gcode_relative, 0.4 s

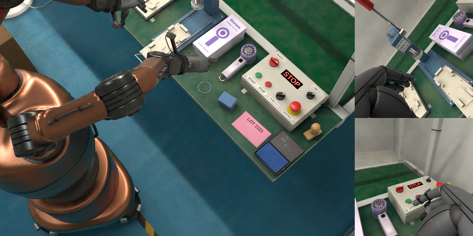R 603 -226 239, 55 37 -75, 56 -83 0, 45, tips 13 0 105, 12 78 106, 5 37 62, -9 34 56. L 519 45 260, 0 0 -100, -100 0 0, 81, tips 13 10 103, 18 -89 104, 3 -89 105, -11 -90 102. Camera 112 -803 1513, 21 34 -92, 77 -64 -6

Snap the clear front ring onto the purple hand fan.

T1 G91 G1 X0.9 Y0.3 Z-3.4 A0.0 B0.0 C0.0 S44.7
T2 G91 G1 X-0.6 Y0.3 Z-3.4
